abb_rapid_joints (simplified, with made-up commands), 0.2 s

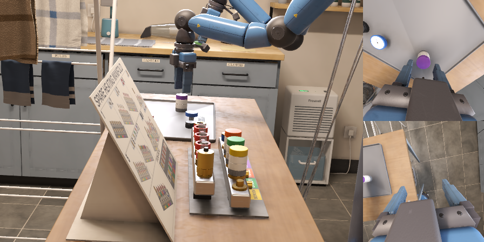R joints 17 12 119 6 -111 -13, 518 -323 1073, 34 0 -94, 0 -100 0, 94. L joints -22 32 66 0 -98 47, 585 15 947, 0 1 -100, 43 -90 0, 55. Torso joints 786. Base. Camera 581 1864 1338, 0 -96 -27, -100 -1 5
T_ROB_R: MoveAbsJ [16.5,12.1,118.6,6.0,-111.3,-13.3], v10, fine, tool0;
T_ROB_R: g_MoveTo 94.0;
T_ROB_L: MoveAbsJ [-21.8,32.1,66.0,-0.4,-98.1,47.3], v10, fine, tool0;
T_ROB_L: g_MoveTo 54.7;
Set_torso [786.4];
Set_base [0.0,0.0,0.0];

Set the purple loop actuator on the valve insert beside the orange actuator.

T_ROB_L: MoveAbsJ [-21.8,32.3,63.6,-0.4,-95.9,47.2], v60, fine, tool0;
